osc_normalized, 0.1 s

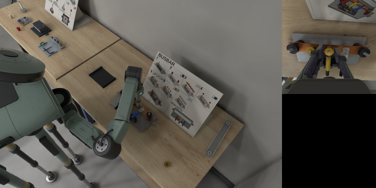R 590 -132 69, 0 0 -100, 24 -97 0, 31. Base. Camera 241 -697 1086, 33 47 -82, 82 -57 0

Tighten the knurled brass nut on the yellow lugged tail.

[0.000, 0.000, 0.000, 0.000, 0.000, 0.000, 0.77, 0.000, 0.000, 0.000]
